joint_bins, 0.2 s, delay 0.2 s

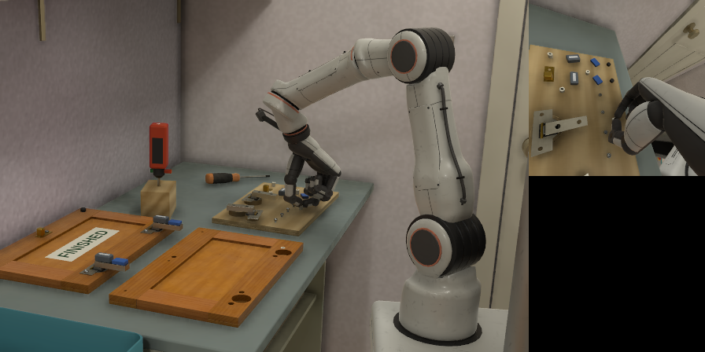R joints 45 9 106 -50 83 86, 355 -406 822, 17 12 -98, -79 -58 -21, 0, tips 24 53 154, 26 78 157, 9 62 97, -14 58 87, -31 57 78. Torso joints 317. Camera 274 1383 1391, 10 -96 -26, -99 -11 3

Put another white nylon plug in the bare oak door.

124 125 129 126 133 128 0 128 128 128 128 128 128 128 128 128 128 128 128 128 128 128 128
